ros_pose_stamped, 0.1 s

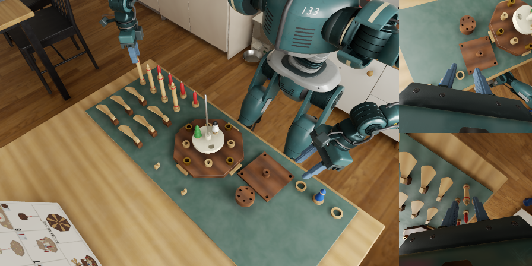R 443 -413 148, 0 1 -100, -70 -71 -1, 34. L 394 294 125, 42 -29 -86, -56 -83 1, 40. Base. Camera 864 421 833, -39 -46 -79, -72 69 -5
right_pose: {position: {x: 0.4428, y: -0.4127, z: 0.1475}, orientation: {x: -0.925, y: 0.380, z: 0.000, w: 0.005}}
right_gripper: {position: 0.0343}
left_pose: {position: {x: 0.3940, y: 0.2943, z: 0.1248}, orientation: {x: 0.924, y: -0.279, z: 0.251, w: 0.079}}
left_gripper: {position: 0.0400}
base: {forward: 0.0000, left: 0.0000, turn_left: 0.000}

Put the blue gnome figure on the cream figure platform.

left_pose: {position: {x: 0.3877, y: 0.3330, z: 0.1077}, orientation: {x: 0.915, y: -0.309, z: 0.244, w: 0.090}}
